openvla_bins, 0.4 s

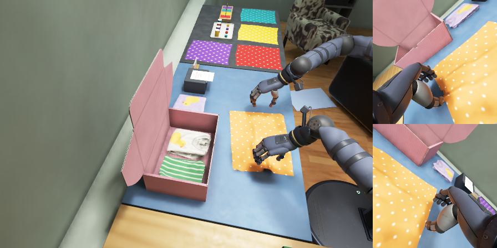R 345 -90 1049, 2 69 73, -99 -8 10, 56, tips 15 11 124, 21 82 125, 4 82 126, -12 83 122, -27 85 109. L 302 120 856, 3 68 73, 98 11 -14, 56, tips 14 -11 124, 21 -82 126, 4 -83 126, -13 -83 122, -27 -85 109. Base. Camera 1588, -1 -68 -73

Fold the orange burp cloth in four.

121 143 145 128 128 128 150 128 128 128 128 128 128 128 128 128 128 128 128 128 128 128 125 142 145 128 125 127 149 128 128 128 128 128 128 128 128 128 128 128 128 128 128 128 128 128 128
